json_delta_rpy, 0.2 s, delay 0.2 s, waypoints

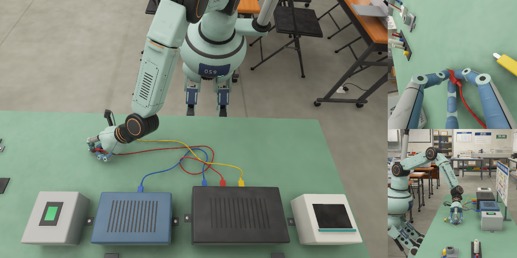R 466 -447 16, 1 -73 -68, -2 68 -73, 12, tips 0 -14 145, 13 6 145, -12 6 145. Base. Camera 806 -148 713, -53 6 -85, 2 100 6

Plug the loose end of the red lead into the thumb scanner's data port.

{"arm": {"position": {"x": 4.9, "y": -4.0, "z": 32.6}, "rotation": {"roll": -8.5, "pitch": 11.3, "yaw": 9.8}, "grip": 0.07, "thumb": {"thumb_x": 0.0, "thumb_y": -0.3, "thumb_z": -0.3}, "index": {"index_x": -1.4, "index_y": 1.1, "index_z": -0.5}, "middle": {"middle_x": 1.4, "middle_y": 0.7, "middle_z": -0.9}}, "base": {"forward": 0.5, "left": 0.0, "turn_left": 0.0}}
